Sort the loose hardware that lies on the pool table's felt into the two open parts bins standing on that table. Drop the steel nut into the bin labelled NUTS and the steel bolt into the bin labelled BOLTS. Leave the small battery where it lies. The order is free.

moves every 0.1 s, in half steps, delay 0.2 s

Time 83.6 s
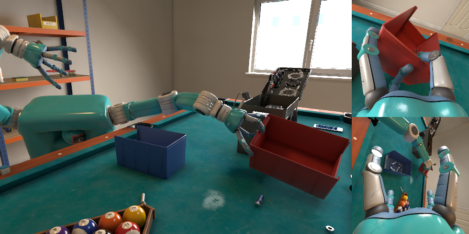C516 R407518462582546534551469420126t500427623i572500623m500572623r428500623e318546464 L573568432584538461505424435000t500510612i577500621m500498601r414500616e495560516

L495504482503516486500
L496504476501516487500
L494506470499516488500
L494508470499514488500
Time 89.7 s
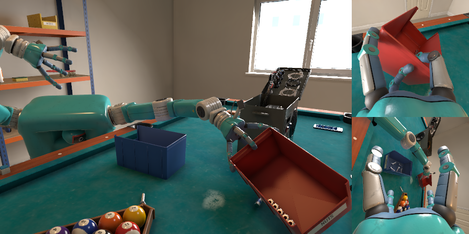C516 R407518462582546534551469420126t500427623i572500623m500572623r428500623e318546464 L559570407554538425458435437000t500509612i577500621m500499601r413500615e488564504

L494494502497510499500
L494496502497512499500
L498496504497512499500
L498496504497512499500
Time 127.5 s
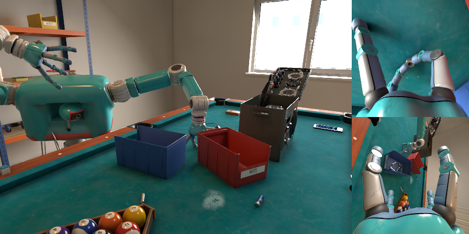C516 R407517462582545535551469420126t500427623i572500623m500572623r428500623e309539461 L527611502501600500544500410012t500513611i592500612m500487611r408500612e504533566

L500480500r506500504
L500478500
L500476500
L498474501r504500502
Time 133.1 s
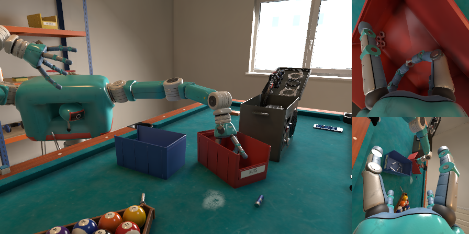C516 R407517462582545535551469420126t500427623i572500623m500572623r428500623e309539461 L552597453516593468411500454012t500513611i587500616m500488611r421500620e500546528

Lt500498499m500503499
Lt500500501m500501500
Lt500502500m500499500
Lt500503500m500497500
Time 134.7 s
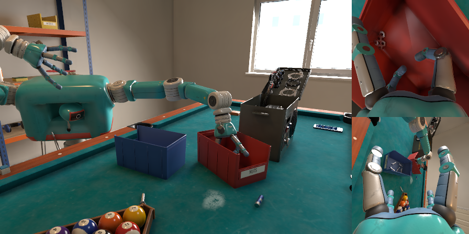C516 R407517462582545535551469420126t500427623i572500623m500572623r428500623e309539461 L552597453516593468411500454028t500521611i595500609m500479611r406500611e500546528

L501468502
L501444502r497500497
L498424501
L498406501499500498500
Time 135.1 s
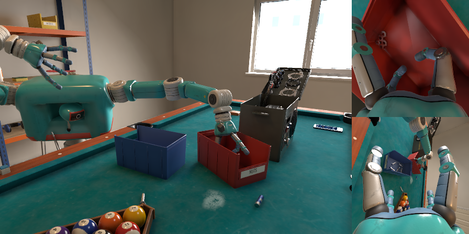C516 R407517462582545535551469420126t500427623i572500623m500572623r428500623e309539461 L552593453516593468411500454028t500521611i596500609m500479611r406500610e499544527

L493396500
L476402492
L446420481503498501500
L421448469505494504500
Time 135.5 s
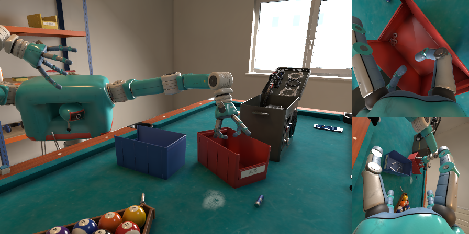C516 R407517462582545535551469420126t500427623i572500623m500572623r428500623e309539461 L551573453517593468411500454028t500521611i596500609m500479611r406500610e496535524

L408476464509492506500
L401494461509494506500
L398498460509494506500
L399498462509492506500e478488467
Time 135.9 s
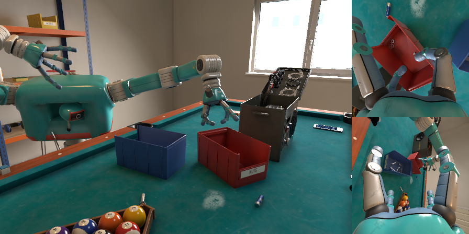C516 R407517462582545535551469420126t500427623i572500623m500572623r428500623e309539461 L534565446515595473413500450028t500521611i596500609m500479611r406500610e494531522

L400498459509492506500e469486461
L400498459509494506500
L401500461510494508500
L401498461510494508500
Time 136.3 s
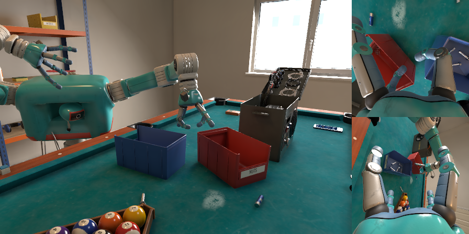C516 R407517462582545535551469420126t500427623i572500623m500572623r428500623e309539461 L512565436512597480416499446028t500521611i596500609m500479611r406500610e487528514

L401498461509494506500
L401502461509492506500
L402510463509492506500
L412530466509494506500
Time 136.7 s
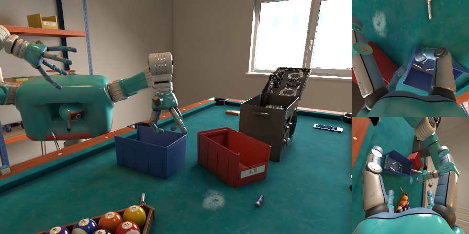C516 R407517462582545535551469420126t500427623i572500623m500572623r428500623e309539461 L490566427508599488419499442028t500521611i596500609m500479611r406500610e476528503

L429558473509498506500
L452582482509500506500
L472596490509500506500
L483594497507500507500
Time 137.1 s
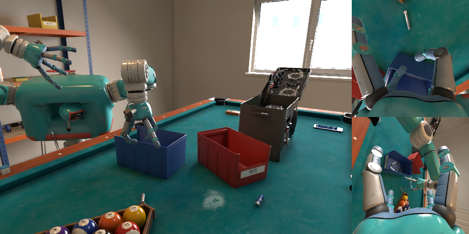C516 R407517462582545535551469420126t500427623i572500623m500572623r428500623e309539461 L473575420504600495421500439028t500521611i596500608m500479611r406500610e466535494

L490584500507500507500
L493566500506500505500
L494548499
L496528501501500502500
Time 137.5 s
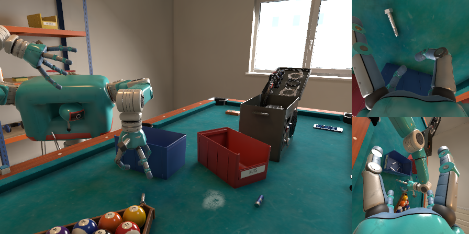C516 R407517462582545535551469420126t500427623i572500623m500572623r428500623e309539461 L469595420499600502421500439028t500521611i596500609m500479611r406500610e463545491

L497510502
L498498501
hold
hold
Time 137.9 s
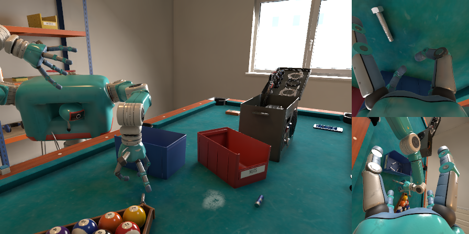C516 R407517462582545535551469420126t500427623i572500623m500572623r428500623e309539461 L468601419498600503421500439028t500521611i596500608m500479611r406500610e463547490

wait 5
L498502504
L496506505
L496508505
L498508504
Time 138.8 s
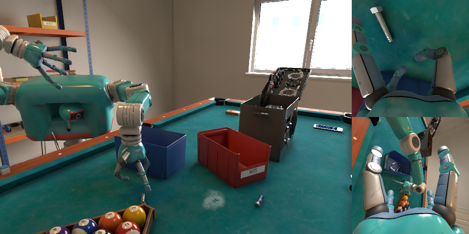C516 R407517462582545535551469420126t500427623i572500623m500572623r428500623e309539461 L468602420498600502421500439028t500521611i596500609m500479611r406500610e464547491

L498508504
L498508504
L498508504
L499508503
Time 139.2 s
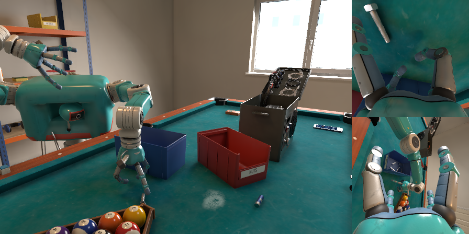C516 R407517462582545535551469420126t500427623i572500623m500572623r428500623e309539461 L468605420498600503421500439028t500521611i596500609m500479611r406500610e465548491

L500508500
L500508500
L499508503
L499508503
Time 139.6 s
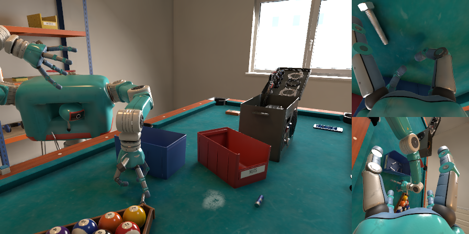C516 R407517462582545535551469420126t500427623i572500623m500572623r428500623e309539461 L468607420498600503421500439028t500521611i596500609m500479611r406500610e465550491

L501508502
L498506501
L498504501
L498502501
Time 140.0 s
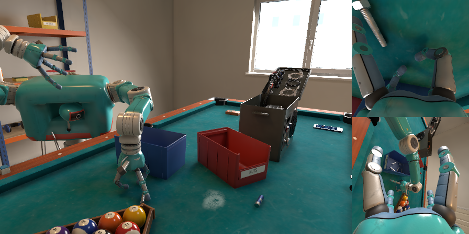C516 R407517462582545535551469420126t500427623i572500623m500572623r428500623e309539461 L468609420498600503421500439028t500521611i596500609m500479611r406500610e465551491

L501502502
L501502502
L499502503
L498502501
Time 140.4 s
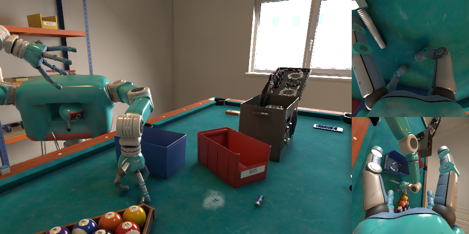C516 R407517462582545535551469420126t500427623i572500623m500572623r428500623e309539461 L468610420498600503421500439028t500521611i596500608m500479611r406500610e465551491

L498502501
L499502503
L499500503
L501496502i499500501
